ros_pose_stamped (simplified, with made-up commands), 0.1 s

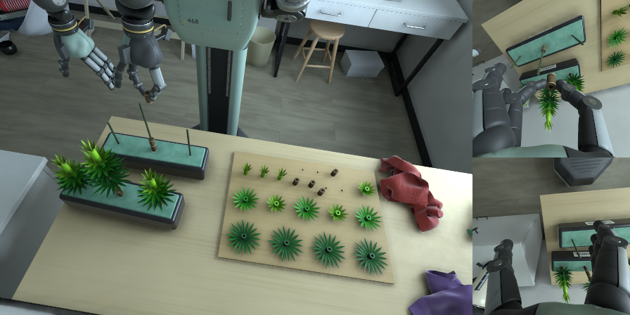R 372 -320 251, 0 0 -100, 0 100 0, 126, tips 0 -75 145, 23 74 147, 0 74 147, -23 74 147. L 479 -91 336, 13 -5 -99, 43 90 2, 11, tips 0 15 145, 23 -78 145, 0 -14 146, -23 -78 145. Base. Camera 936 159 805, -55 -1 -84, -14 99 8
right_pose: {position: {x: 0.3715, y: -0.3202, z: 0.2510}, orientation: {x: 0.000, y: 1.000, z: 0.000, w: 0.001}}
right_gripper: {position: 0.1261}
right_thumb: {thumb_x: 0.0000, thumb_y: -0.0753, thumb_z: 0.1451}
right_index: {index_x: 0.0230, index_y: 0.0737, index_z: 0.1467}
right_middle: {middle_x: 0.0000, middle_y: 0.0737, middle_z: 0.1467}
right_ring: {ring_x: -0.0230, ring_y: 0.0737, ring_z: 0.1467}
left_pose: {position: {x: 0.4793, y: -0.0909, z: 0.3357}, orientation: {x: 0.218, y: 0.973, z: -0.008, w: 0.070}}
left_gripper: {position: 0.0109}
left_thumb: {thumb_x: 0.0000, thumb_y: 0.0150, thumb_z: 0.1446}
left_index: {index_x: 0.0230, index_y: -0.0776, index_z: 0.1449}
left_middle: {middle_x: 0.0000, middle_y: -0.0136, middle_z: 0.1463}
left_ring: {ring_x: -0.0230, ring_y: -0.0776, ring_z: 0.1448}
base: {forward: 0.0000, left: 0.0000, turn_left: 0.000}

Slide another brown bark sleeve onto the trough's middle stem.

right_pose: {position: {x: 0.3715, y: -0.3198, z: 0.2514}, orientation: {x: 0.000, y: 1.000, z: 0.000, w: 0.002}}
right_index: {index_x: 0.0230, index_y: 0.0736, index_z: 0.1468}
right_middle: {middle_x: 0.0000, middle_y: 0.0736, middle_z: 0.1468}
right_ring: {ring_x: -0.0230, ring_y: 0.0736, ring_z: 0.1468}
left_pose: {position: {x: 0.4801, y: -0.1163, z: 0.3350}, orientation: {x: 0.217, y: 0.973, z: -0.010, w: 0.072}}
left_gripper: {position: 0.0000}
left_thumb: {thumb_x: 0.0000, thumb_y: 0.0065, thumb_z: 0.1419}
left_index: {index_x: 0.0230, index_y: -0.0774, index_z: 0.1450}
left_middle: {middle_x: 0.0000, middle_y: -0.0006, middle_z: 0.1413}
left_ring: {ring_x: -0.0230, ring_y: -0.0777, ring_z: 0.1447}
base: {forward: -0.0002, left: 0.0001, turn_left: 0.000}
